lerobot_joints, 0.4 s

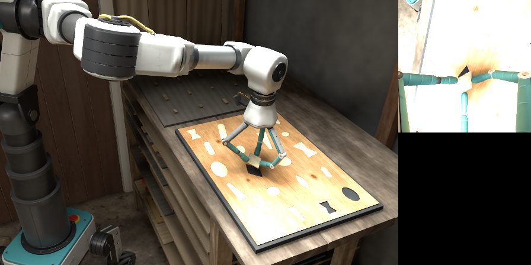R joints 81 139 -98 110 93 -73 32, 10 -735 33, -1 2 -100, 47 -88 -2, 34, tips 0 -23 167, 21 11 167, -20 11 167. Torso joints 339. Base. Camera -854 -833 716, 80 23 -56, 28 -96 0
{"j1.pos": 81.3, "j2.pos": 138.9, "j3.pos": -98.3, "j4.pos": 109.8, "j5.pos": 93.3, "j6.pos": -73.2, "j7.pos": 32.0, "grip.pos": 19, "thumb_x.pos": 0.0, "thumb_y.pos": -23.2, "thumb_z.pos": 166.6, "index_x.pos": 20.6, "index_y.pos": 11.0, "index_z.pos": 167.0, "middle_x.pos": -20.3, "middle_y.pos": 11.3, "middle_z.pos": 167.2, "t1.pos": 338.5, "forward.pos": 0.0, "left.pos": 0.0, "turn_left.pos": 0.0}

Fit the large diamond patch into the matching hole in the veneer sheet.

{"j1.pos": 82.2, "j2.pos": 138.0, "j3.pos": -100.0, "j4.pos": 110.1, "j5.pos": 91.7, "j6.pos": -72.9, "j7.pos": 10.9, "grip.pos": 11, "thumb_x.pos": 0.0, "thumb_y.pos": -18.8, "thumb_z.pos": 164.6, "index_x.pos": 18.6, "index_y.pos": 8.0, "index_z.pos": 165.5, "middle_x.pos": -18.8, "middle_y.pos": 8.9, "middle_z.pos": 165.9, "t1.pos": 338.0, "forward.pos": 0.0, "left.pos": 0.2, "turn_left.pos": 0.0}
